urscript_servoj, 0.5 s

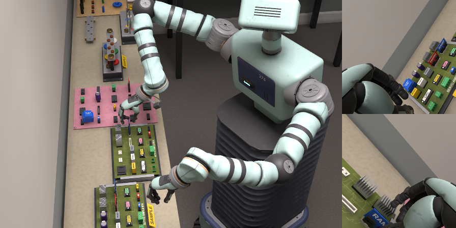R joints 111 74 -117 128 -159 86 -84, 495 -272 882, 7 -4 -100, 86 -50 8, 19, tips 13 20 106, 20 61 108, 4 42 97. L joints 81 41 -23 60 101 -102 11, 681 200 1024, 0 0 -100, -71 70 0, 10, tips 13 -28 105, 18 -51 105, 4 -51 106. Torso joints 194. Base. Camera 1195 930 2160, -44 -59 -67, -80 60 0
servoj([1.9293, 1.2893, -2.0358, 2.2323, -2.7793, 1.5012, -1.4613]) # right
rq_move(196) # right
set_thumb([0.013, 0.020, 0.106]) # right
set_index([0.020, 0.061, 0.108]) # right
set_middle([0.004, 0.042, 0.097]) # right
servoj([1.4118, 0.7175, -0.4097, 1.0504, 1.7682, -1.7739, 0.1864]) # left
rq_move(223) # left
set_thumb([0.013, -0.028, 0.105]) # left
set_index([0.018, -0.051, 0.105]) # left
set_middle([0.004, -0.051, 0.106]) # left
set_torso([0.194])
set_base([0.000, 0.000, 0.0000])

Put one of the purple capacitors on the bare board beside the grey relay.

rq_move(64) # right
set_thumb([0.013, -0.010, 0.103]) # right
set_index([0.013, 0.089, 0.104]) # right
set_middle([0.005, 0.037, 0.063]) # right
set_index([0.018, -0.051, 0.106]) # left
set_base([0.000, 0.000, 0.0001])
